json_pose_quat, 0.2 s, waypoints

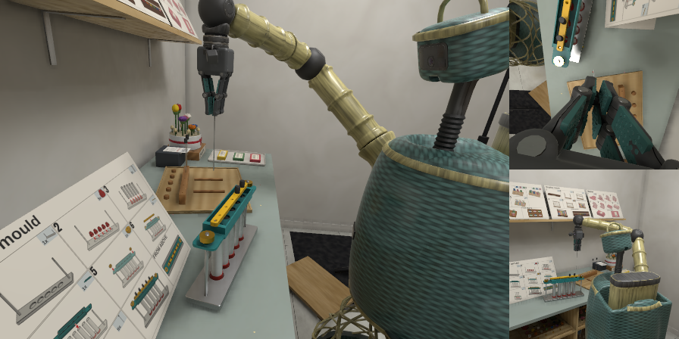R 618 75 366, -1 -1 -100, 100 6 -1, 8. Base. Camera 282 745 474, 28 -89 -35, -94 -33 8
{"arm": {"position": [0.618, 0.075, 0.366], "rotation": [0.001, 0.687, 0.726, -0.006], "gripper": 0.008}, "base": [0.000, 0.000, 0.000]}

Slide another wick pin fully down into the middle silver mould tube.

{"arm": {"position": [0.584, 0.112, 0.387], "rotation": [-0.001, 0.687, 0.727, -0.002], "gripper": 0.000}}
